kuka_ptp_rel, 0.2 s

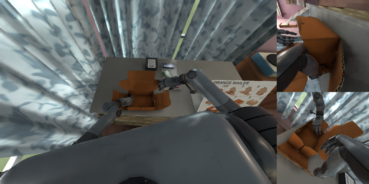R joints -21 50 1 121 84 -63 -70, 399 -294 933, 20 8 -98, 26 96 13, 61, tips 17 8 124, 27 85 125, 6 85 125, -16 85 121. L joints -1 26 -50 100 40 -22 -91, 447 -14 813, 74 -20 -64, 26 96 0, 0, tips 14 -40 122, 24 -53 125, 6 -53 123, -13 -53 121. Torso joints 793. Base. Head -14 62. Camera 109 -16 1529, 46 -11 -88, -24 -97 0

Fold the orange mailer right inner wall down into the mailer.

R: PTP_REL {A1 -2.07, A2 0.06, A3 1.74, A4 1.63, A5 0.48, A6 -0.42, A7 -0.21}
R: GRIP(60.7)
L: PTP_REL {A1 -0.22, A2 0.04, A3 0.07, A4 0.26, A5 -0.19, A6 -0.06, A7 0.03}
L: GRIP(0.4)
